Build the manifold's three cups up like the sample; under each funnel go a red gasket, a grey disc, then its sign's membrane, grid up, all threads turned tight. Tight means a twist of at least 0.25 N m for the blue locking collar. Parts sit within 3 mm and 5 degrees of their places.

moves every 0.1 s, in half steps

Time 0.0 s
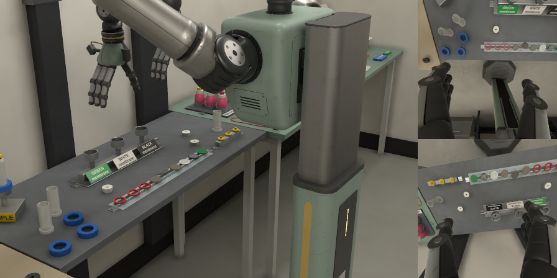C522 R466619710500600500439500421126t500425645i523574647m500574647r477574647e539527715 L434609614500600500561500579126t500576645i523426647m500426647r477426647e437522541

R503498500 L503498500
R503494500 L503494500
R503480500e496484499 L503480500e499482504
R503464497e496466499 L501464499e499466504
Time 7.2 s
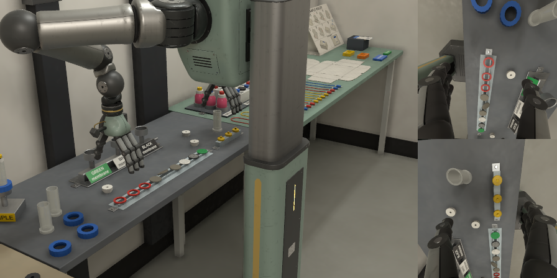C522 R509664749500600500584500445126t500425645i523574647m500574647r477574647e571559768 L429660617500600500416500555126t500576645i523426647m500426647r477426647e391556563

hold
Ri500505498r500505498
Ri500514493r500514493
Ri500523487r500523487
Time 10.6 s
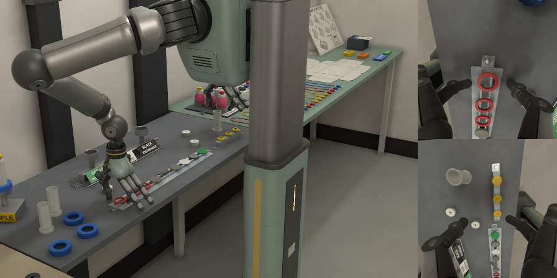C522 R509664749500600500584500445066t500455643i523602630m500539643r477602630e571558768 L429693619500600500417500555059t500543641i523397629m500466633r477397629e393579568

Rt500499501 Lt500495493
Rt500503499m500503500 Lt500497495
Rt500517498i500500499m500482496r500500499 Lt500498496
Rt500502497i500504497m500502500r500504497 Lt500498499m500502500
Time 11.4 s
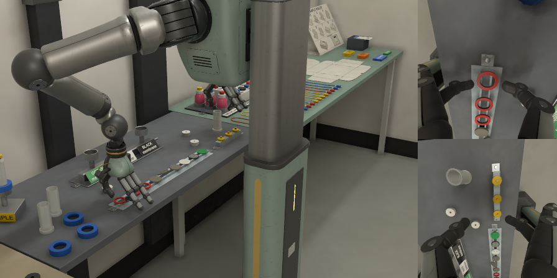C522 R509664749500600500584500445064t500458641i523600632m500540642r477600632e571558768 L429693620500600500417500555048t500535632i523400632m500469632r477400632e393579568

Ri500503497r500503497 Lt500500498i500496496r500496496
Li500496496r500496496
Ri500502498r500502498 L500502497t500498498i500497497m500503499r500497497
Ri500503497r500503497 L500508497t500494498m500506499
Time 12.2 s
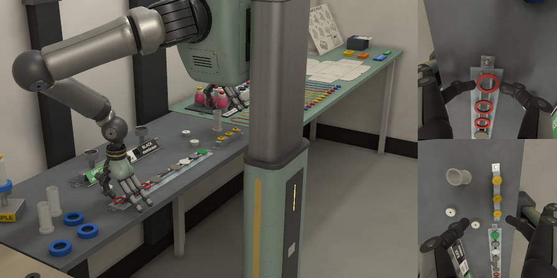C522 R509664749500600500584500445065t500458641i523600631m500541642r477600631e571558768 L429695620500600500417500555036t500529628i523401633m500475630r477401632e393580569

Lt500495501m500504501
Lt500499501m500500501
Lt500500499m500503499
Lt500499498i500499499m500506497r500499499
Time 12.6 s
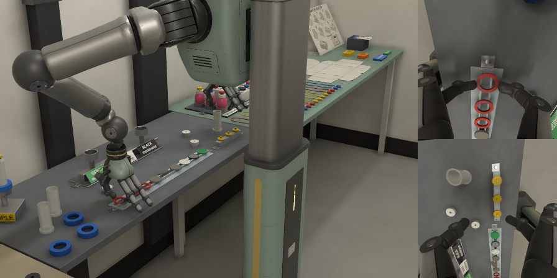C522 R509664749500600500584500445065t500458641i523600631m500541642r477600631e571558768 L429695620500600500417500555034t500527629i523402633m500476630r477402633e393580569

L501496499i500501501r500501501
L501488499t500497499i500502501m500505499r500502501
L500476506t500496499i500502501m500505499r500502501
L501466521t500495499i500503502m500506499r500503502
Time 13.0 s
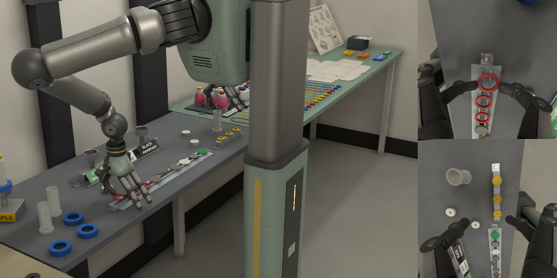C522 R509664749500600500584500445065t500458641i523600631m500541642r477600631e571558768 L429691621500600500417500555033t500527629i523405635m500477630r477405635e393579569

L503462544t500494498i500507505m500508497r500507505
L506460569t500494498m500509497
L506460586i500507504r500507504
L505464595i500507504r500507504e493488602
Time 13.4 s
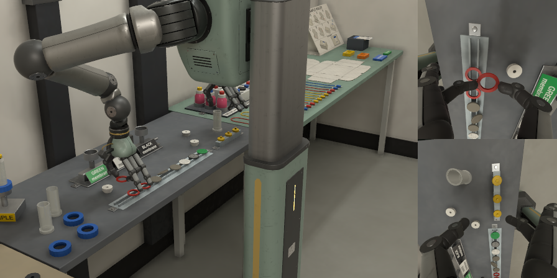C522 R509664749500600500584500445065t500458641i523600631m500541642r477600631e571558768 L430683637500600500417500555033t500527629i523412640m500477631r477412640e390577582

L507466599i500506504m500509496r500506504e497484603
L508468601i500507504r500507504e504486599
L510472599e511488595
L507472599i500502501r500502501e517486592
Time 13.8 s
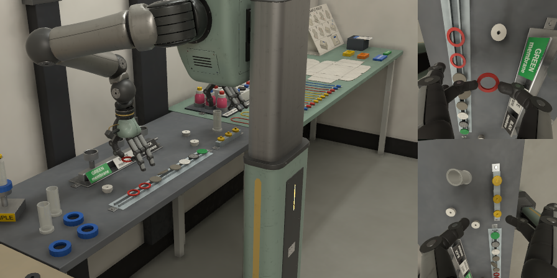C522 R509664749500600500584500445065t500458641i523600631m500541642r477600631e571559768 L431676659500600500417500555033t500527629i523419644m500477631r477419644e391574604

L505474601i500501500r500501500
L507476602
L507476602
L505478601501500501500i500502501r500502501
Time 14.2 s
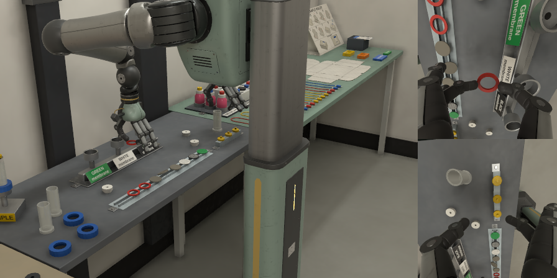C522 R509664749500600500584500445065t500458641i523600631m500541642r477600631e571559768 L432671682500600499417501555033t500527629i523420644m500477631r477420644e397571623

L507480602
L507482599
L505482601
L505486601
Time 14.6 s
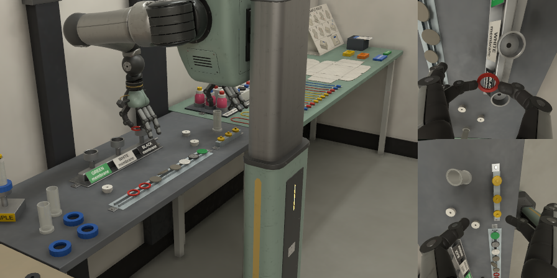C522 R509664749500600500584500445065t500458641i523600631m500541642r477600631e571559768 L434667705500600499417501555033t500527629i523422645m500477631r477422645e407569641

L505490592
L504496576504500501500
L503502558
L501510535
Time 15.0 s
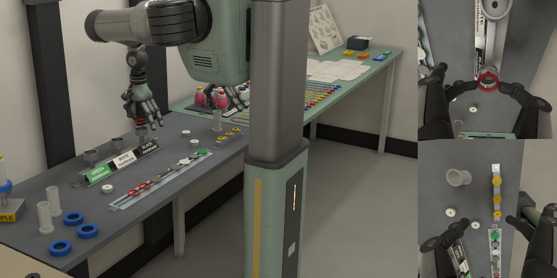C522 R509664749500600500584500445065t500458641i523600631m500541642r477600631e571558768 L435668721500600500417500555033t500527629i523422645m500477631r477422645e419569654

L500510517
hold
L500500497
hold
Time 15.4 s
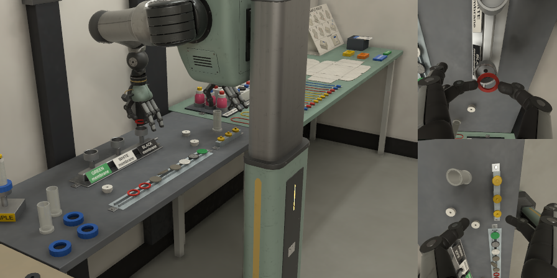C522 R509664749500600500584500445065t500458641i523600631m500541642r477600631e571558768 L435669723500600500417500555033t500527629i523422645m500477631r477422645e422570656

hold
hold
hold
L501500496
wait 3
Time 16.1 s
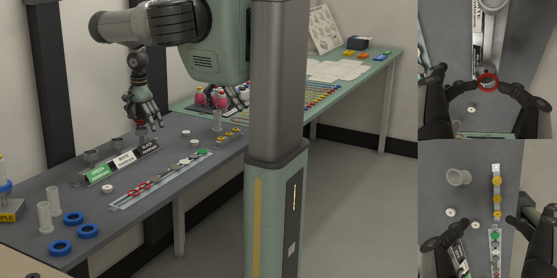C522 R509664749500600500584500445065t500458641i523600631m500541642r477600631e571558768 L435669723500600500417500555033t500527629i523422645m500477631r477422645e422570655

L502510493
L503520489
L502520490
L500514494
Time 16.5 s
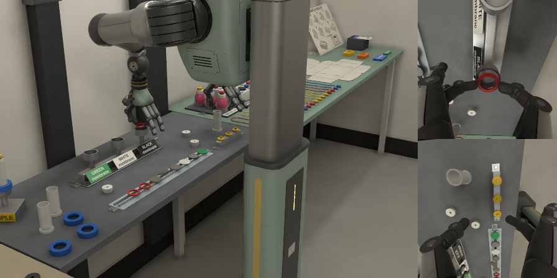C522 R509664749500600500584500445065t500458641i523600631m500541642r477600631e571558768 L435673721500600500417500555033t500527629i523422645m500477631r477422645e422572655

L501506496
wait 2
L500498497
Lt500496499m500507497
L500500497t500498500m500503499
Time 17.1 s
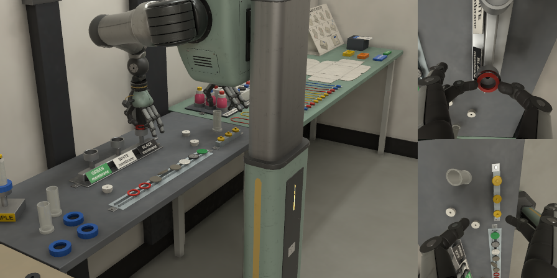C522 R509664749500600500584500445065t500458641i523601631m500541642r477601631e571558768 L435674721500600500417500555033t500527629i523422645m500477631r477422645e422573655

L501502499t500501500m500499500
L501502499
L501502496t500502500m500498500
Lt500503500i500491495m500496500r500491495
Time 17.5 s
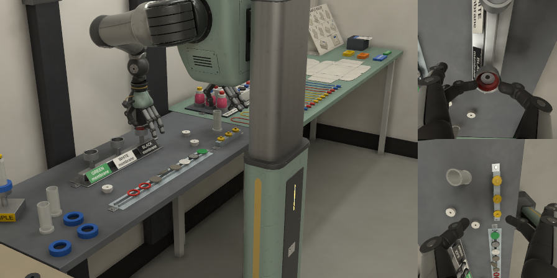C522 R509664749500600500584500445065t500458641i523601631m500541642r477601631e571558768 L435675722500600500417500555034t500528629i523422645m500476630r477422645e422574655

Ri500503497r500503497 L500498497t500503500i500486492m500494500r500486492
Lt500503500i500487492r500487492
Li500492495m500495501r500492495
Lm500496501
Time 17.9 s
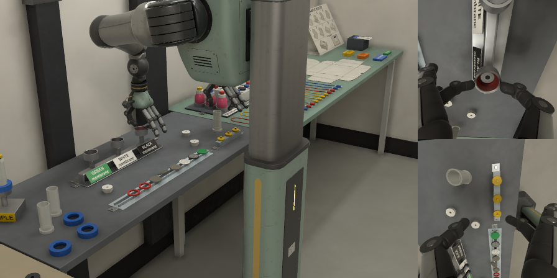C522 R509664749500600500584500445065t500458641i523601631m500541642r477601631e571558768 L435675722500600500417500555042t500531629i523409638m500471631r477409638e422574655

Li500494496m500499500r500494496
L501496496t500501500i500493495r500493495
L500482497t500504501i500492494m500498501r500492494
L500468492i500494495r500494495
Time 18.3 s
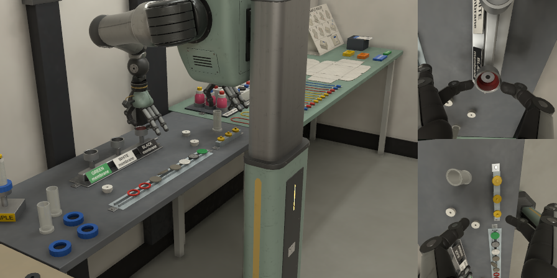C522 R509664749500600500584500445065t500458641i523601631m500541642r477601631e571558768 L435673722500600501417500555045t500532629i523402633m500469631r477402633e422573655

L502470465t500503501
L503480436i500498498r500498498e451486461
L503492411499500499500e443490447
L505502395
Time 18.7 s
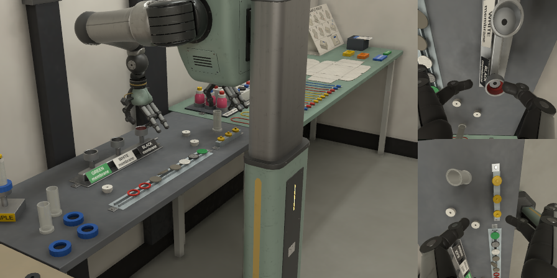C522 R509664749500600500584500445065t500458641i523601631m500541642r477601631e571558768 L436669710500600500417500555049t500535630i523398630m500468632r477398630e411570646

L503506391
L505510393
L505512393e459494437
L505514393e464482443
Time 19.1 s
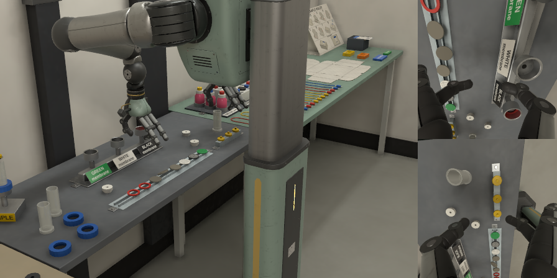C522 R509664749500600500584500445065t500458641i523601631m500541642r477601631e571558768 L436671686500600501417499555050t500535630i523398629m500468632r477398629e400570630

L503516391
L503518391
L503520394
L505524395
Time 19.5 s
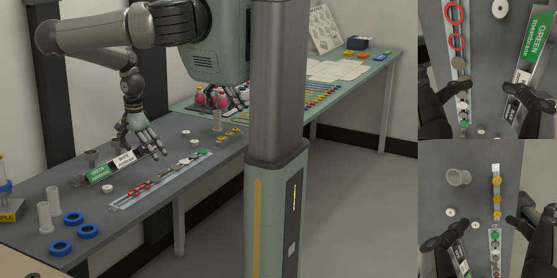C522 R509664749500600500584500445065t500458641i523601631m500541642r477601631e571559768 L437675663500600501417499555050t500535630i523398629m500468632r477398629e393571614

L505528395e485528418
L505530398
L503536402
L502542415
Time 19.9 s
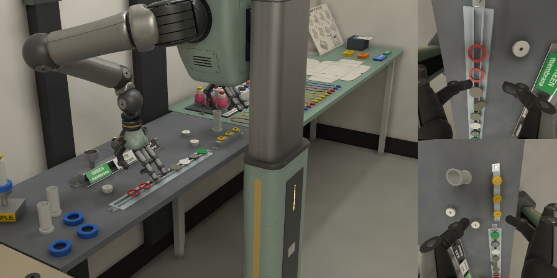C522 R509664749500600500584500445065t500458641i523601631m500541642r477601631e571558768 L438681643500600500417500555050t500535630i523398629m500468632r477398629e391576596

L501544438
L501544458
L500534480
L500522494
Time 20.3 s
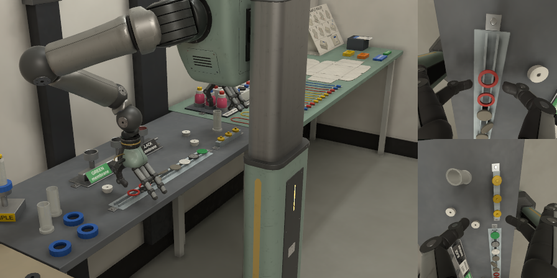C522 R509664749500600500584500445065t500458641i523601631m500541642r477601631e571558768 L438692632500600500417500555050t500535630i523398629m500468632r477398629e392582587

L501510499
L501504499
hold
hold
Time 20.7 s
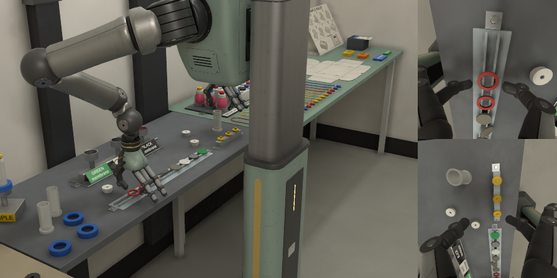C522 R509664749500600500584500445065t500458641i523601631m500541642r477601631e571558768 L438693632500600500417500555050t500535630i523398629m500468632r477398629e392583587

hold
hold
hold
L500498500
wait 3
L500504497t500496499m500503499
L500510497t500493499m500506499
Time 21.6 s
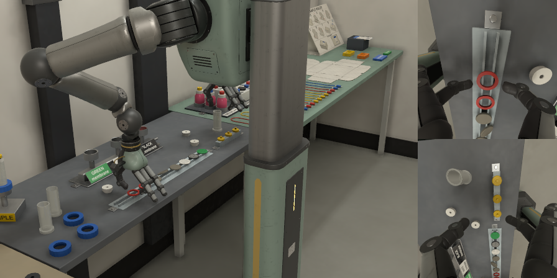C522 R509664749500600500584500445065t500458641i523601631m500541642r477601631e571558768 L438693632500600500417500555049t500534630i523398629m500468632r477398629e392583587

L500508497t500490499m500510499
Lt500499499m500501499
Lt500496499i500503503m500506498r500503503
Lt500497500i500499500m500503500r500499500
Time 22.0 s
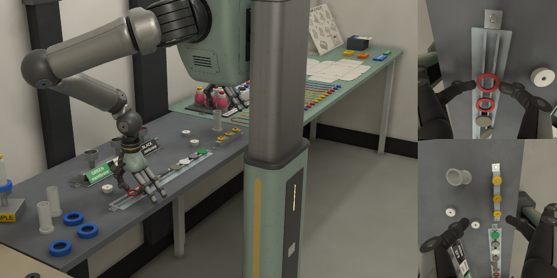C522 R509664749500600500584500445065t500458641i523601631m500541642r477601631e571558768 L438695632500600500417500555037t500528629i523398630m500474630r477398630e392584587

Lt500496500m500505500
Lt500501500m500500501
L500500497t500499499i500501500m500503499r500501500
L500498497t500498498i500502502m500505497r500502502
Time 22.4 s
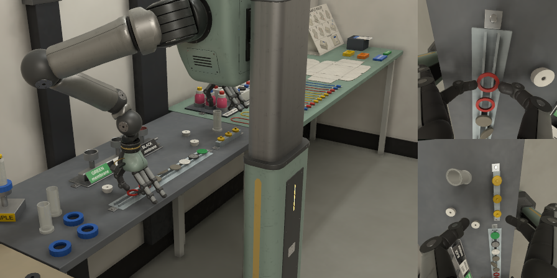C522 R509664749500600500584500445065t500458641i523601631m500541642r477601631e571558768 L438694632500600500417500555034t500527629i523400632m500476630r477400632e392584586

L500490497i500503503m500505498r500504503
L499480501t500496499i500503502m500506498r500503502
L495472518i500504503m500507498r500504503
L491464537t500495498i500505504r500507505
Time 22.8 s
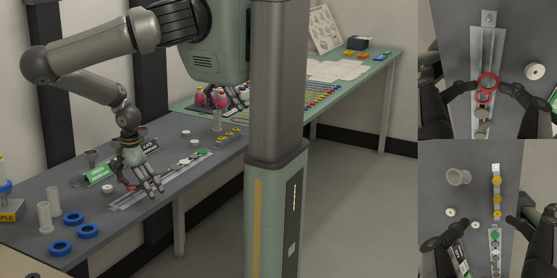C522 R509664749500600500584500445065t500458641i523601631m500541642r477601631e571558768 L437690635500600501417500555033t500527629i523404635m500477630r477405635e392581587

L482458559t500494498i500507505m500509497
L476456576r500507504e496468562
L472458586r500507504e497462569
L470458593i500505503r500507504e503468569
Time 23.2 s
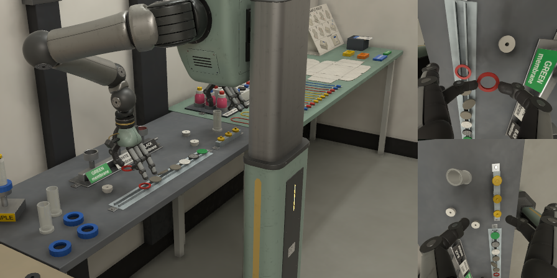C522 R509664749500600500584500445065t500458641i523601631m500541642r477601631e571559768 L431680652500600500417500555033t500527629i523411640m500477631r477413640e391574600

L470460593i500505503r500507504e507472565
L470462593i500505503r500507504
L469466591
L469468594
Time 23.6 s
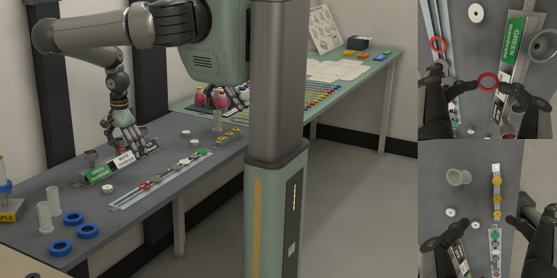C522 R509664749500600500584500445065t500458641i523601631m500541642r477601631e571559768 L424672673500600500417500555033t500527629i523416643m500477631r477420645e393569614

L470472593
L471478591
L473492579501500501500
L479506556
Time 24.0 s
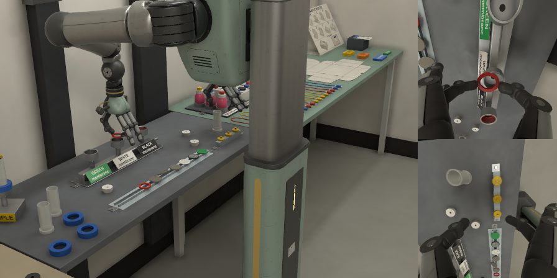C522 R509664749500600500584500445065t500458641i523601631m500541642r477601631e571559768 L418670692500600500417500555033t500527629i523416643m500477631r477421645e398567627

L490516530
L496520507
L500514497
hold
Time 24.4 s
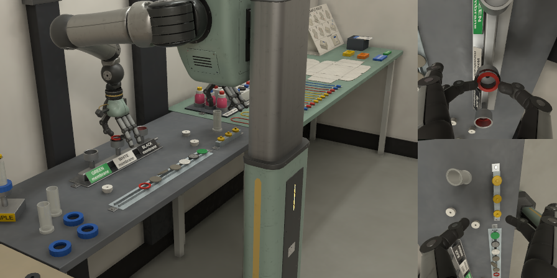C522 R509664749500600500584500445065t500458641i523601631m500541642r477601631e571559768 L417673695500600500417500555033t500527629i523416643m500477631r477421645e400569631

hold
hold
L501502499t500497499m500505498
L501506499t500499500m500501500
L501506499t500501500m500499500
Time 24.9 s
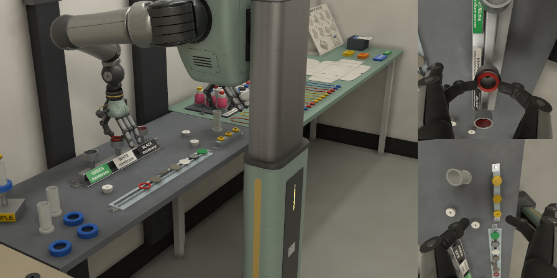C522 R509664749500600500584500445065t500458641i523601630m500541642r477601630e571559768 L417674695500600500417500555033t500527629i523416643m500477631r477421645e400570631

L500502497
L500500497t500502500m500498500
Lt500504500i500493496m500495500r500491495
Li500491494m500494500r500489494
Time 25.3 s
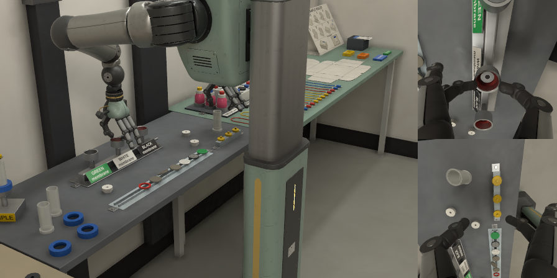C522 R509664749500600500584500445065t500458641i523601630m500541642r477601630e571559768 L417674695500600500417500555036t500529629i523415642m500475631r477420644e401570631

Lm500494500r500490494
Lt500501500i500496497
Li500499499m500497500
L500496497t500501500i500492494m500499500r500493495
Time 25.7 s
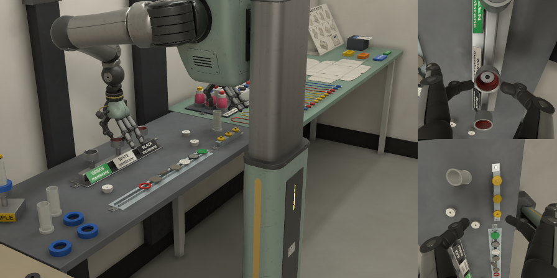C522 R509664749500600500584500445065t500458641i523601630m500541642r477601630e571559768 L417674695500600500417500555044t500531629i523410640m500470630r477410639e401570631

L500482497t500504501i500490493m500497501r500491493
L503468494i500491493r500490493
L513468476t500503501i500495496m500498501r500493494
L523478455i500494495m500499501
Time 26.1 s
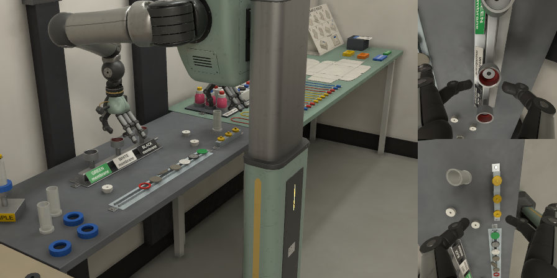C522 R509664749500600500584500445065t500458641i523601630m500541642r477601630e571559768 L418670693500600500417500555049t500534630i523403634m500467631r477399631e399567629

L535494436r500499499e479492461
L542512420r500496496
L545524415499500499500i500498498r500496496
L545530415
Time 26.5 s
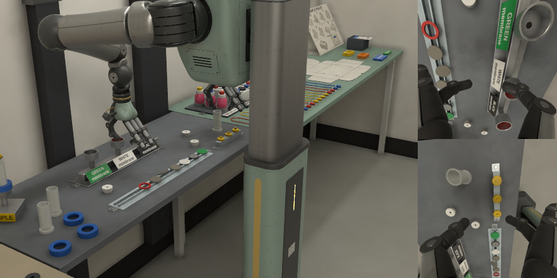C522 R509664749500600500584500445065t500458641i523602630m500541642r477602630e571559768 L427671677500600500417500555051t500535630i523398630m500467632r477401632e395568620

L544532419r500496496
L544536419i500498498r500496496
L542538420r500496496
L542540420
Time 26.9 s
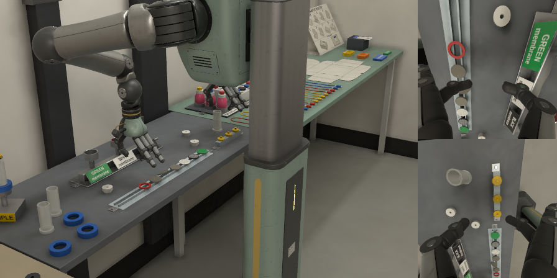C522 R509664749500600500584500445065t500458641i523602630m500541642r477602630e571559768 L436679660500600500417500555051t500535630i523399631m500467632r477401633e393575611

L541540424
L537540431
L529538444r500496496e505528479
L521534461
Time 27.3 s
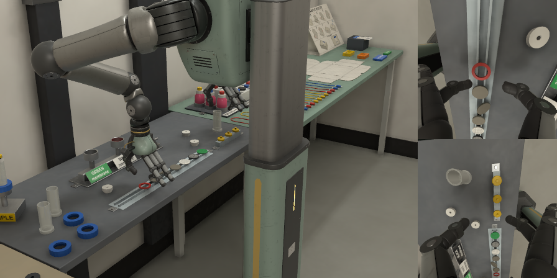C522 R509664749500600500584500445065t500458641i523602630m500541642r477602630e571559768 L444688645500600500417500555051t500535630i523399631m500467632r477402633e393583604

L510528479
L503520492
Lr500496496
L500502500
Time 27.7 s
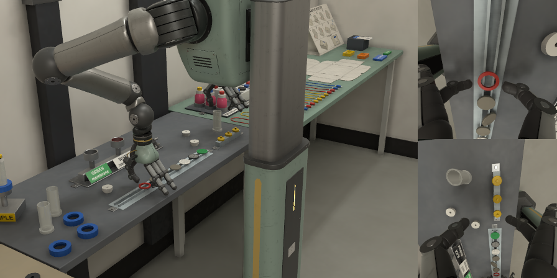C522 R509664749500600500584500445065t500458641i523602630m500541642r477602630e571559768 L446693643500600500417500555051t500535630i523399631m500467632r477402633e394586603

hold
hold
L500504497t500498499i500498498m500502499r500495496
L497510497t500495499m500505499
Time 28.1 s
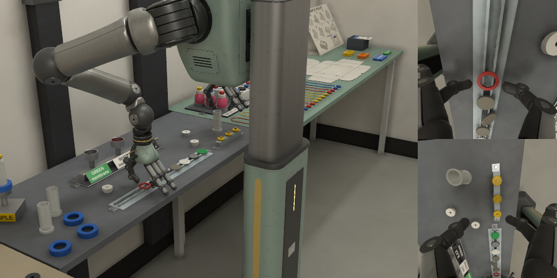C522 R509664749500600500584500445065t500458641i523602630m500541642r477602630e571559768 L446694643500600500417500555050t500535630i523399631m500467632r477402633e394586603

Lt500492499m500509499
Lt500493500
Lt500497499i500498498m500505498r500499499
Lt500497499m500501499r500499499
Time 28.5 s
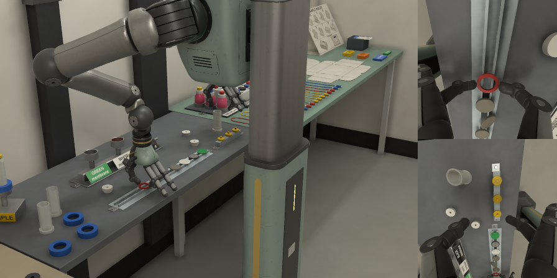C522 R509664749500600500584500445065t500458641i523602630m500541642r477602630e571559768 L445695643500600500417500555035t500528629i523400632m500475631r477399630e394587602

Lt500495500m500504500
Lt500499500m500503500
Lt500498499i500499499m500506498r500501501
Li500502501r500503502
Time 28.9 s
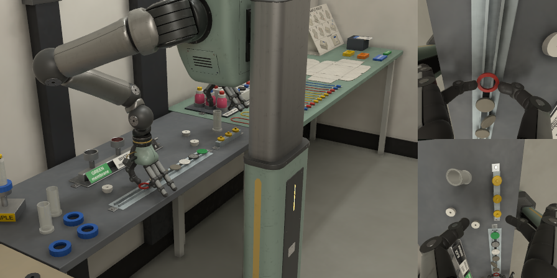C522 R509664749500600500584500445065t500458641i523602630m500541642r477602630e571559768 L445694643500600500417500555033t500527629i523401632m500476630r477399631e394586602

L501492499t500497498i500503502m500506498r500504503
L499482499t500496498i500503502m500506498r500504503
L490470504t500495498i500501501m500507498r500506505
L476462512t500494498i500501500m500508497r500507505
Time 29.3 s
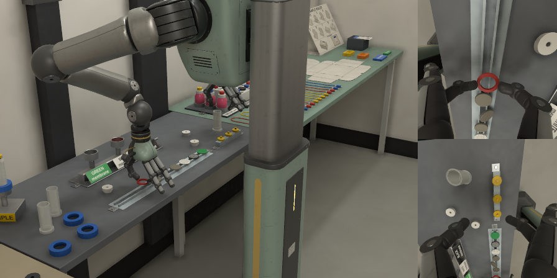C522 R509664749500600500584500445065t500458641i523602630m500541642r477602630e571559768 L444690644500600500417500555033t500527629i523408638m500476630r477405636e394584602

L459454520i500501500m500509497
L446450527i500502501r500505503
L437450533i500507504r500506504
L431452536r500507504e489448497
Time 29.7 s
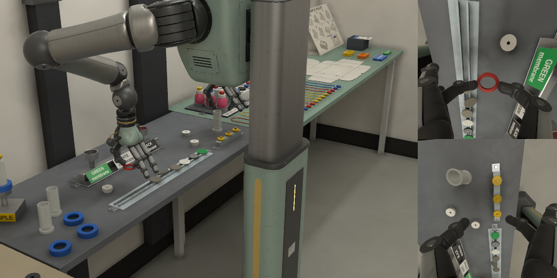C522 R509664749500600500584500445065t500458641i523602630m500541642r477602630e571559768 L431679651500600500417500555033t500527629i523412640m500476631r477413641e391575600

L430452537i500507504m500509496
L427454537i500506503
L424460537r500503501
L423464538
